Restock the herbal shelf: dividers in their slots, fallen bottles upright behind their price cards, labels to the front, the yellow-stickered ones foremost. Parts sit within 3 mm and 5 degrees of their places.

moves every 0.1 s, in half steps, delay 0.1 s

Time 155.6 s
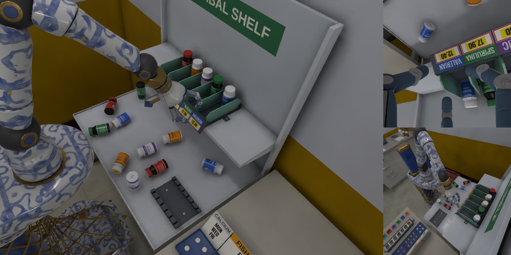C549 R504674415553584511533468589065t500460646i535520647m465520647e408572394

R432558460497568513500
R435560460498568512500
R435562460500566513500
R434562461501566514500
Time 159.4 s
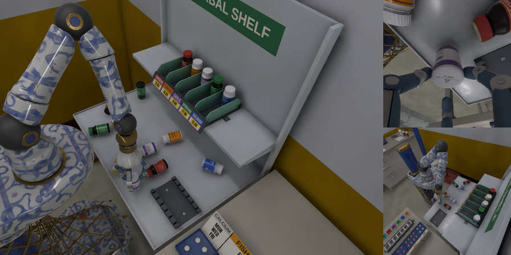C549 R456727376502596472590487459056t500467647i530518647m465520647e426596421

hold
Rt500504499i497495499
hold
R500494500
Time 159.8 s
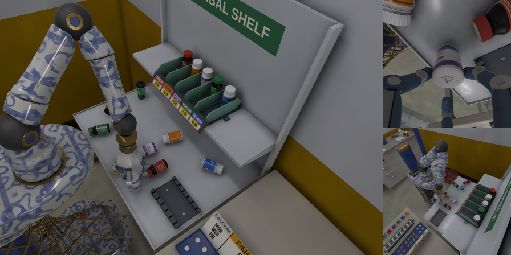C549 R456727376502596472590487459055t500468647i530518647m465520647e426596421

R502486501500504500500
R499486504498518499500
R495490509496534499500
R495492512494548501500
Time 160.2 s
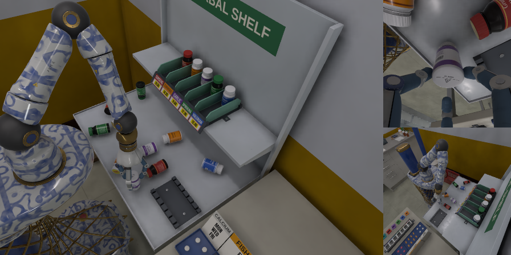C549 R456725376500596472588486454055t500468647i530518647m465520647e423596424

R494494513493558502500
R493496515493560502500e486552545
R495496516493562502500
R495498516495564503500
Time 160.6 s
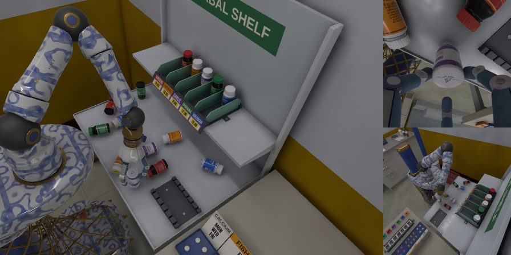C549 R454724379487594470562483423055t500468647i530518647m465520647e418606434

R496498515496564505500
R497498516495562506500
R497498516495562506500
R496498515496562505500e528524497
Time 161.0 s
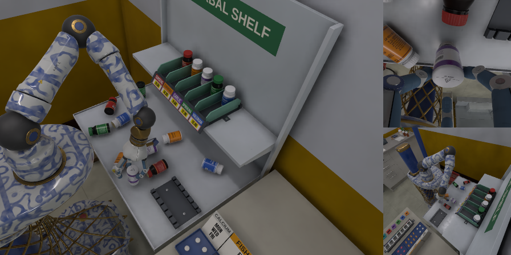C549 R453723383471592476519481404056t500468647i530518647m465520647e422613437

R497498516498562506500e532522493
R499498514499562507500e536518488
R499498514499562507500
R499498514501562506500
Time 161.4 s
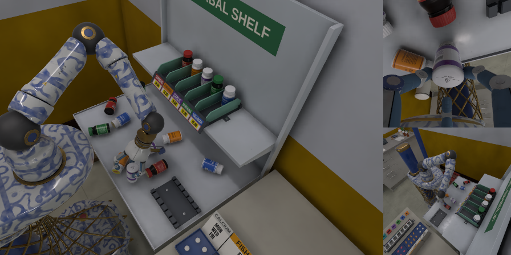C549 R452723387458590491473478406056t500468647i530518647m465520647e428618436

R499498514502562507500
R500498513502562507500
R500500513502562507500e529504480
R500500513503562505500e526502480
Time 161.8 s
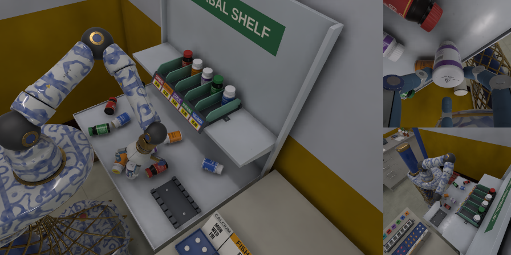C549 R452722391455588512434476429056t500468647i530518647m465520647e436619431

R501498511505562507500e525498479
R500498510505562507500
R500500510506562505500
R498498512506560502500
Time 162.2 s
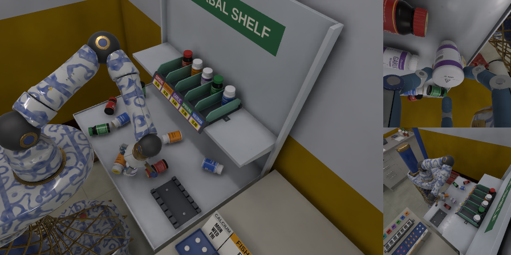C549 R452722395462586535409473467056t500468647i530518647m465520647e441619427

R498500509505560504500e512492482
R499500507507560504500e515496481
R500502503506556502500
R500504497504544501500
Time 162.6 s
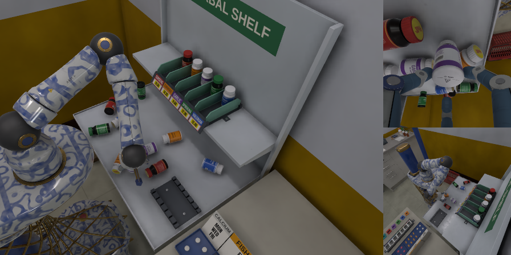C549 R452723397481583553405472511056t500468647i530518647m465520647e444617422

R499506492504532501500
R500510482507516501500
R502512473512504502500
R504512467517500501500
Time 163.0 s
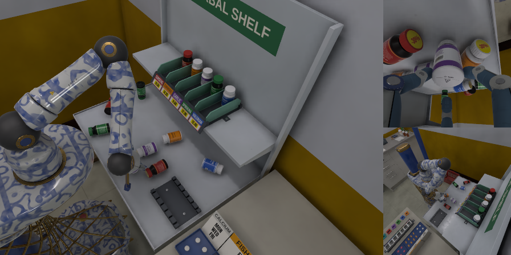C549 R452724396495580560411470533056t500468647i530518647m465520647e449618417

R504514464520498501500e557548440
R505524453513498500500e550554445
R504538444504500501500
R504546451
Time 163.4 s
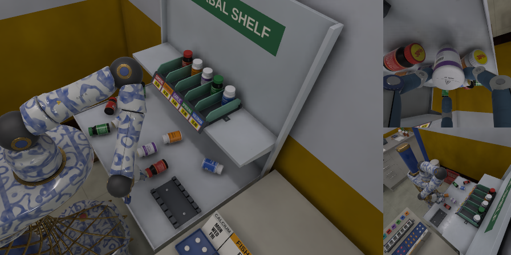C549 R453727387494572569411466529055t500469647i529518647m465520647e461627404

R504544464
R503534477
R501522486
hold
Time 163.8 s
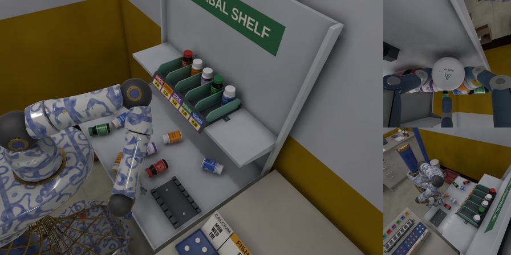C549 R454737379494572569411465529055t500468647i530518647m465520647e467637395

hold
hold
R500500500
Rt500499500i498498500
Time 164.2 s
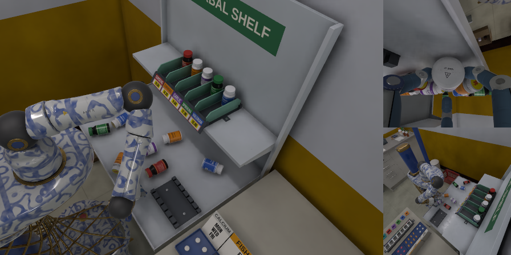C549 R454738378494572569411465529055t500468647i530518647m465520647e467638394

Rt500499500i499499500
Ri501500500
Ri501501500m499501500
Rt500499500i502501500m498501500
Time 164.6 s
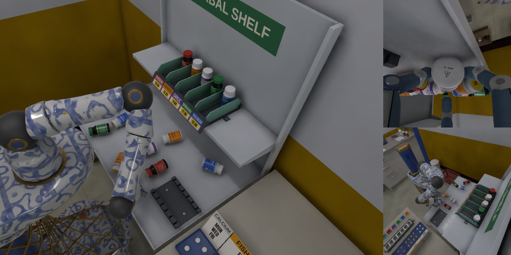C549 R454738378494572569411465529057t500467647i530518648m465520647e467638394

Rt500498500i502501500m497502500
Rt500493500i505502500m495503500
Ri504502499m497502500
Ri502501499m500500499
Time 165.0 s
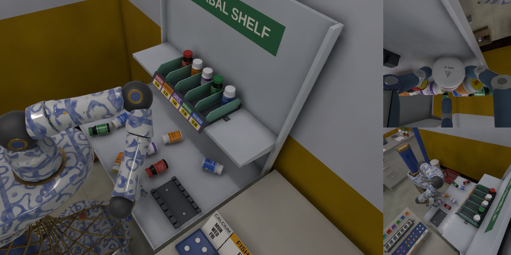C549 R454738378494572569411465529063t500464647i533520648m462522647e467638394

R500498500t500502499i497498499m503499499
R500488497m505498500
R501476496e495486512
R500466500494500501500t500501500m504498500e487472523
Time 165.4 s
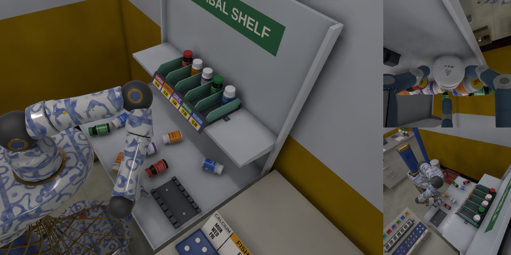C549 R454737378494572569411465529063t500462646i533519647m463521646e467637394

R498460509488500498500t500502500i498498500m502499500e476454535
R497460523478500498500t500505499i493496498m506496498e455442571
R496466536470500499500t500500501i499499500m501499500
R495478535474500500500t500498501i502501501
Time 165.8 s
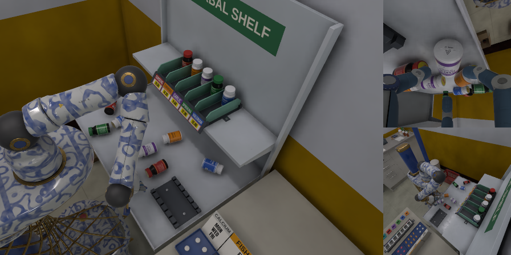C549 R454729380495579562411469533056t500465646i530517646m468519646e461628404

R498486522483500499500
R500494510t500499500
R499498504497500500500i501501500
hold
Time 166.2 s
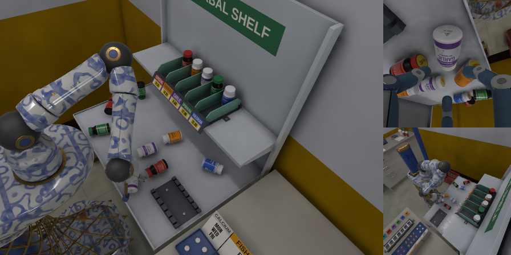C549 R453726385496587550411474537058t500463647i531518647m468519646e451620417

hold
R499506507
R498512519
R497522532500498500500
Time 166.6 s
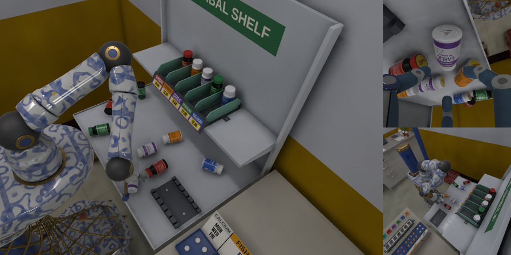C549 R453726385495587549411474537058t500463647i532519647m468519646e450620417

R494532539
R495540532e495530522
R498542519e503538515
R499536507
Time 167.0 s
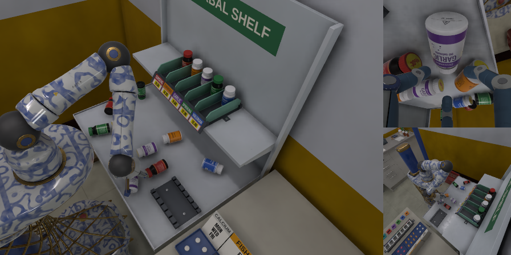C549 R452733393495587549410474536058t500463647i532519647m468519646e448625422

R499524502
R500512500
hold
hold
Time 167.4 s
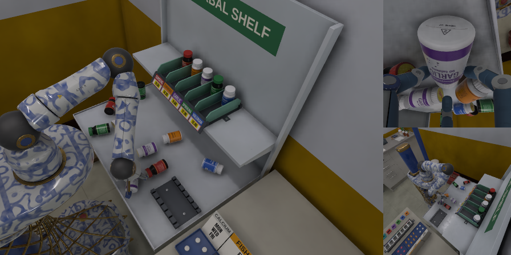C549 R452739394495587549410474536058t500463647i532519647m468519646e450630422

hold
Rt500503500i498499500
hold
Rt500503500
Rt500503500i498499500
Rt500503500i498499500
Rt500503500i498499500
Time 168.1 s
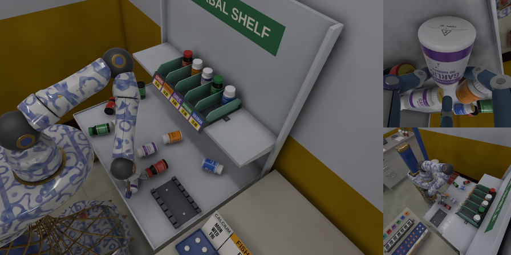C549 R452739394495587549410474536054t500467647i530517647m468519646e450630422

Rt500504500i498499500
Ri498499500
Rt500504500i498498500
hold
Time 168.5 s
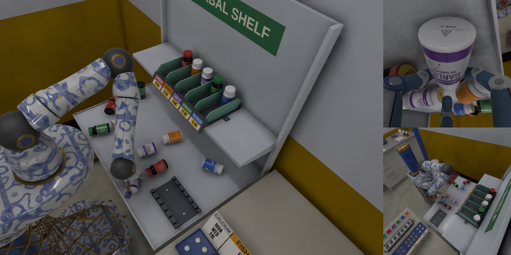C549 R452739394495587549410474536050t500471647i528516647m468519646e450630422

Rt500505499
Rt500505499i498498500
Rt500505498
Ri498497499
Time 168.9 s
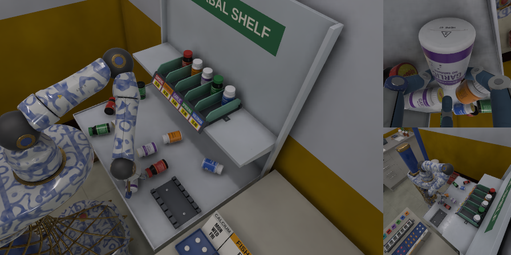C549 R452739394495587549410474536048t500474647i528517648m468519646e450630422

R500496500i497495499
R500486500t500501499
R500472500501498498500
R499460502501486498500
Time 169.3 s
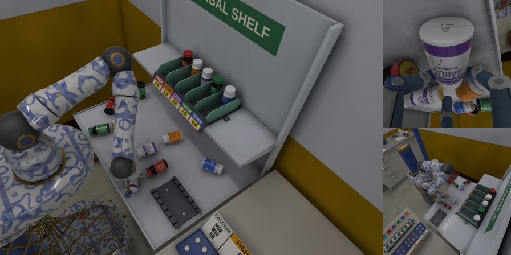C549 R452737394495587549410475536048t500474646i529516648m468519646e449628422

R497450503500470500500e475466508
R498444506502450501500e469466516
R500440510500432503500e463466516
R501442514500424503500e459468521
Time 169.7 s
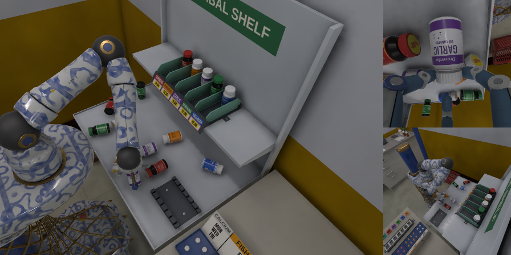C549 R451725394481586547404474508048t500473646i529516648m468519646e444620424

R503442518502420504500e458474523
R506444521502420504500e457478521
R512446523500422503500e457480521
R514448527500422503500e457482521
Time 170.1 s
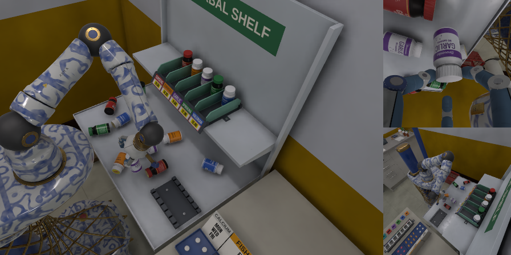C549 R452713398456586527417472452048t500473646i529516648m468519646e435614429

R516448531500420503500e456484519
R519450534499422504500
R522450536497424503500
R524450537499424502500
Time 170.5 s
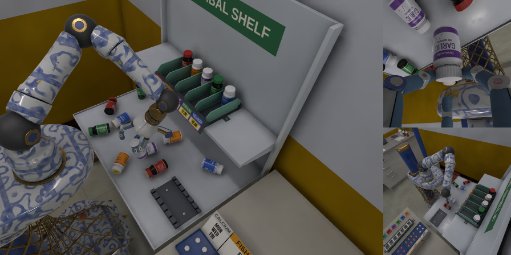C549 R456701404446584496460470413049t500473646i529516648m468519646e425610434

R525448539499422502500
R527448540497422503500e459492513
R528448541497422503500e457492511
R525450542497424500500e457486506
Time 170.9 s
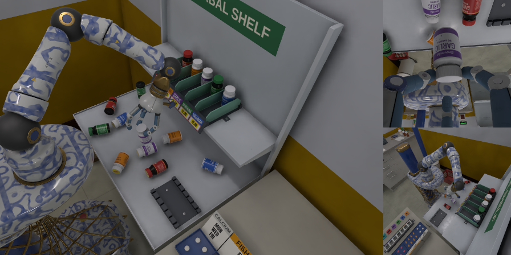C549 R463689411457583464517469407049t500473646i529516648m468519646e415607436

R525448542497424500500e453482503
R525448542496422502500
R527448540497424500500
R527448540497422500500
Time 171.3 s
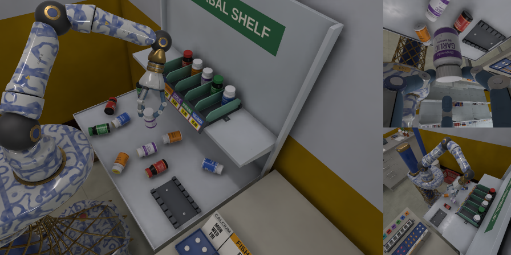C549 R470678420485582444567467433049t500473646i529516648m468519646e405603437

R525448539496422499500
R526450537497424497500
R528452538497424497500
R529454537497422497500
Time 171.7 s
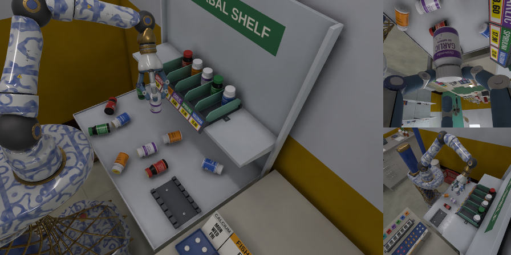C549 R477666429520580444593466484049t500473646i529516648m468519646e395595433

R531456538500422497500e466454454
R534458538500422497500
R535462536498422496500
R538468536500422497500
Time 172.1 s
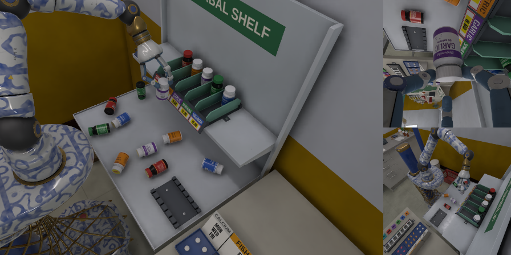C549 R485657438549579464585465540049t500473646i529516648m468519646e388585423

R541474536500422497500
R546478535500420497500
R549482535501422498500
R553486536504422498500
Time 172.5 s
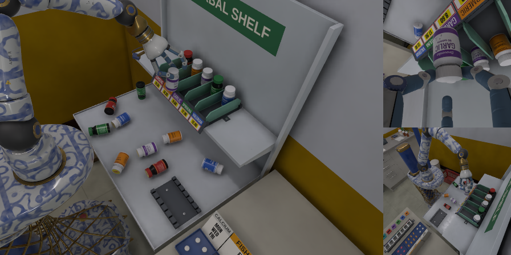C549 R495652447562579498547465581049t500473646i529516648m468519646e391575408

R555490534504426498500
R551494529503440497500
R544500525503456500500
R530506520503474500500
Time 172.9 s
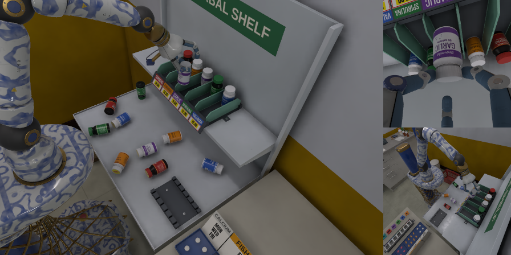C549 R506650456556578529501465593049t500473646i529516648m468519646e405573397

R523510513
R512508507502498501500
hold
hold
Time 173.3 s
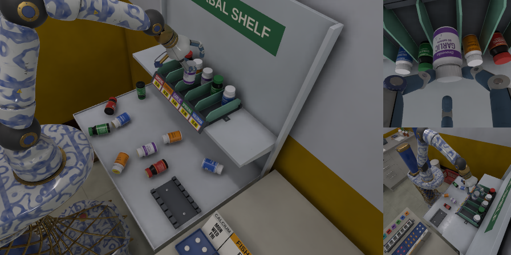C549 R510652459553578534494464593049t500473646i529516648m468519646e412574397

hold
R506510502501502498500
R513524506504504495500
R521542512505504494500
